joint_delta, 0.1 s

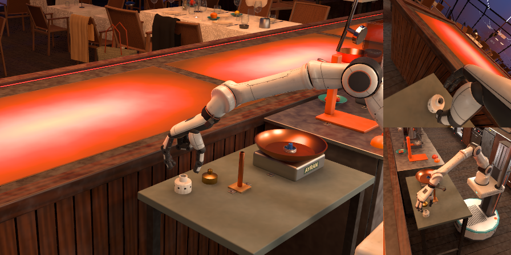R joints -15 35 78 -7 36 -12, 787 225 916, 0 -1 -100, 96 30 0, 70, tips 22 21 176, 34 112 178, 9 112 178, -14 57 94, -30 56 85. Torso joints 440. Base. Camera -265 1470 1673, 59 -72 -36, -76 -65 3

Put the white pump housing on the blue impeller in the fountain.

R502501512519477497501i500500500r500499500l500500500 B500500500
